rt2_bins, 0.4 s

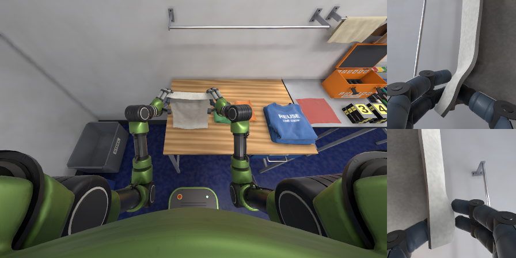R 619 -88 1169, 88 47 -3, 3 0 100, 0, tips 0 -8 141, 12 8 143, -12 10 144. L 618 127 1169, 88 -47 -3, -3 0 -100, 0, tips 0 4 140, 12 -9 144, -12 -6 144. Base. Head 0 60. Camera 100 0 1682, 50 0 -87, 0 -100 0

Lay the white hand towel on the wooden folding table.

0 154 128 103 128 147 128 255 128 128 128 128 128 128 128 128 128 155 128 103 128 146 128 255 128 128 128 128 128 128 128 128 128 128 128 128 128 128
